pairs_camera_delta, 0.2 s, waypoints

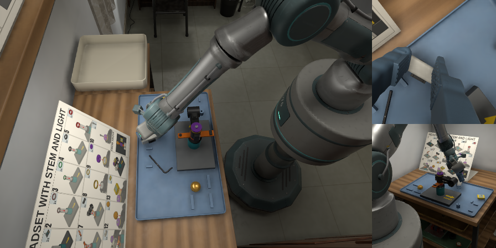R -132 18 831, -27 16 95, 76 -56 31, 34. Camera 801, 3 -48 -88

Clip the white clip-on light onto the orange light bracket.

position x=+8 y=+6 z=-5 rotation rx=-4.7 ry=+18.7 rz=+26.4
